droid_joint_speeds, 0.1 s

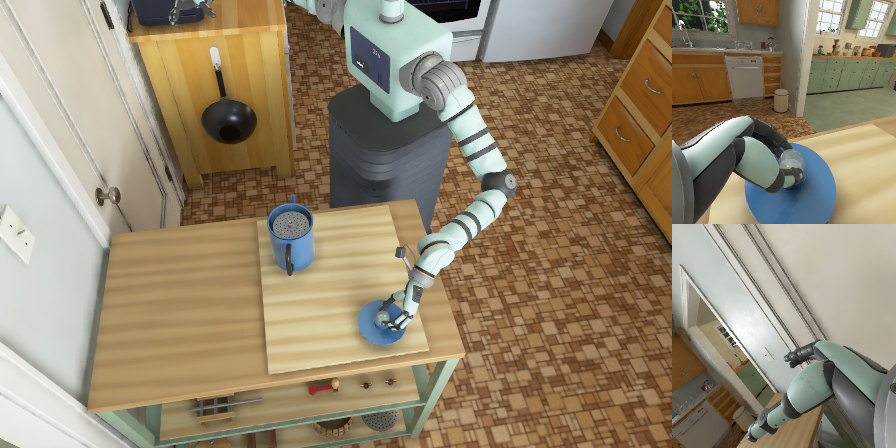R joints 33 86 -3 114 -80 30 -114, 497 -243 466, 21 97 -13, 98 -20 6, 81, tips 13 -10 103, 18 89 104, 3 90 105. L joints -8 53 16 94 51 -45 92, 461 580 68, 65 -33 -69, -43 -90 3, 24, tips 13 -21 104, 18 -58 105, 3 -58 105. Torso joints 273. Base. Camera 875 963 1168, -34 -50 -80, -83 56 0

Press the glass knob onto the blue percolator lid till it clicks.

[0.03, 0.00, -0.03, 0.00, -0.01, 0.00, 0.02, 0.00, 0.000, 0.000, 0.000, 0.000, 0.000, 0.000, 0.000, 0.000, 0.000, -0.12, 0.38, 0.22, 0.41, 0.45, -0.32, 0.15, 0.88, 0.000, 0.000, 0.000, 0.000, 0.000, 0.000, 0.000, 0.000, 0.000, 0.000, 0.000, 0.000, 0.00]
